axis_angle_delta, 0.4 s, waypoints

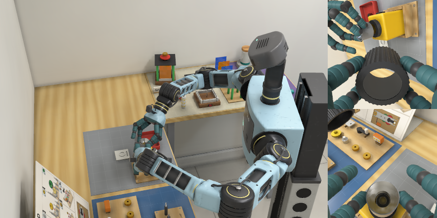R 512 -22 178, 46 67 -58, 83 -56 0, 57, tips 19 -37 131, 19 36 131, -19 26 131, -19 -25 131. L 509 122 222, 20 -74 -64, 2 66 -75, 39, tips 19 27 130, 19 -27 130, -19 -26 130, -19 26 131. Base. Camera 379 1243 1302, 3 -79 -61, -100 -3 -1

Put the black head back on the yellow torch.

right position: 0.0 0.0 -1.0; gripper: 5.7; thumb: 0.0 0.0 0.0; index: 0.0 0.0 0.0; middle: 0.0 -1.8 -0.5; ring: 0.0 1.8 -0.5
left position: 0.0 0.0 0.0; gripper: 2.4; thumb: -0.1 -1.2 -0.3; index: 0.3 1.9 -0.6; middle: 0.3 1.6 -0.5; ring: 0.3 -1.7 -0.5
